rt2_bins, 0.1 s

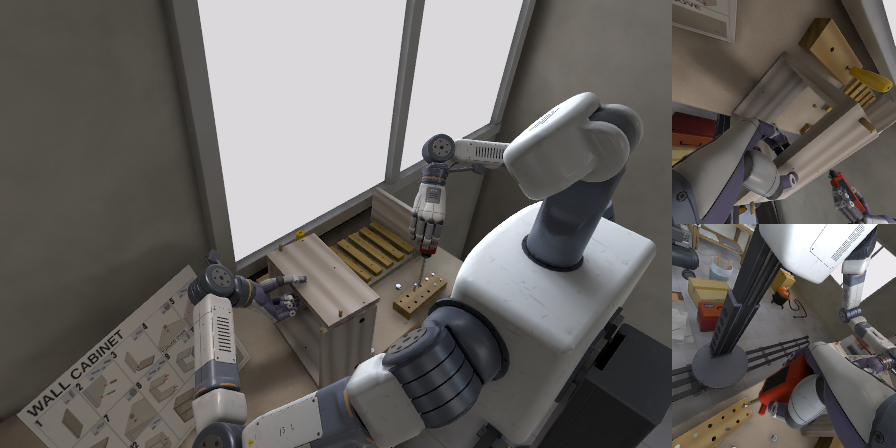R 373 -238 277, -4 5 -100, -59 81 6, 36, tips 15 17 124, 20 68 126, 4 68 125, -13 62 121, -28 63 109. L 483 93 251, -30 -95 0, -1 1 100, 30, tips 15 -24 124, 24 -70 125, 6 -69 126, -10 -40 66, -21 -39 59. Base. Camera -71 545 1031, 54 -55 -64, -69 -73 4

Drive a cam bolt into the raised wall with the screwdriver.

0 127 142 141 130 128 121 200 128 128 128 128 128 128 128 128 128 128 128 128 128 128 128 128 128 128 128 128 128 192 129 122 127 128 131 128 128 131 128 128 128 127 128 128 127 128 128 128
